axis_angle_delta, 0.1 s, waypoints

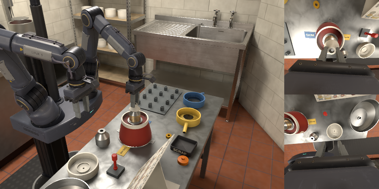R 402 -229 316, 0 0 -100, 1 -100 0, 40. L 470 66 208, 0 -11 -99, 0 -99 11, 28. Base. Camera 977 -809 839, -41 77 -50, 88 47 -1

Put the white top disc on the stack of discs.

right position: 0.0 0.0 0.0; rotation: -0.55 0.11 -0.83 0.6
left position: 0.1 -0.2 -0.3; rotation: 0.94 0.27 -0.21 0.9; gripper: 2.4
base: 0.1 -0.1 -0.1
